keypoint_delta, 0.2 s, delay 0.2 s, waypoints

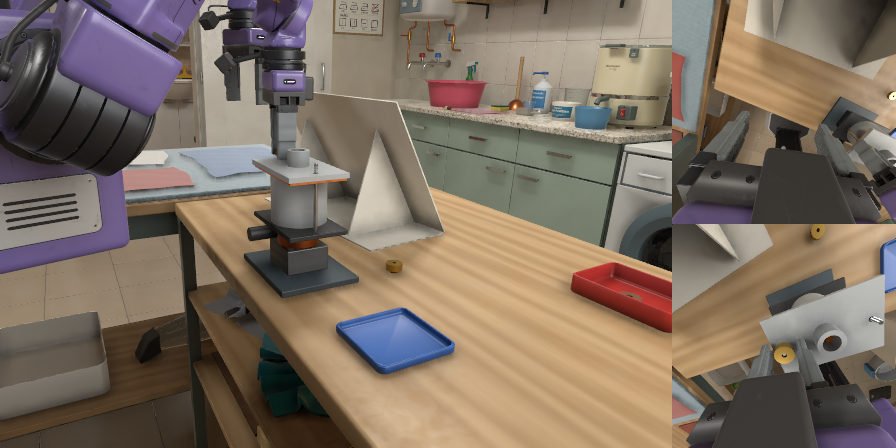R -82 138 809, 0 100 0, 31 0 -95, 36. L -171 69 1006, 0 100 0, 68 0 -74, 94. Base. Camera 328, 1 31 95, 100 -2 0

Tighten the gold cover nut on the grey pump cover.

R500500500463500458538500540 L501500499 B500500500
